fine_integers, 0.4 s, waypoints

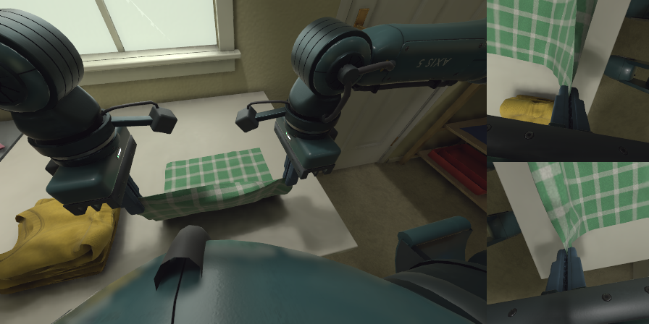R 290 -155 941, 1 0 -100, 100 -1 1, 2. L 288 113 958, -4 0 -100, -100 2 4, 2. Base. Head -14 48. Camera 105 -19 1224, 64 -16 -75, -24 -97 0
29018,-15539,94135,22274,22065,31,239,28792,11257,95790,21780,-22203,-455,188,0,0,0,-2408,8457

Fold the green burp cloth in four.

32401,-15400,93853,22304,22079,-48,259,32870,11335,95787,21484,-21769,-1165,0,-2,1,0,-2343,8447
